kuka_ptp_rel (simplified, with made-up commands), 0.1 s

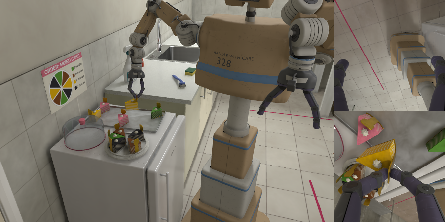R joints 52 127 -107 119 -24 9 -70, 88 -560 176, 26 11 -96, -83 53 -16, 0, tips 0 -7 146, 0 7 146. L joints 134 18 -124 79 -83 44 -130, 429 251 442, 0 0 -100, 0 -100 0, 126, tips 0 75 146, 0 -74 147. Torso joints 676. Base. Camera 1168 307 824, -75 -46 -48, -52 85 -1

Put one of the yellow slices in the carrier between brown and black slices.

R: PTP_REL {A1 -0.76, A2 -4.15, A3 5.27, A4 -1.97, A5 -4.66, A6 1.41, A7 -5.06}
L: PTP_REL {A1 -0.05, A2 0.18, A3 0.10, A4 0.25, A5 0.08, A6 -0.17, A7 0.17}
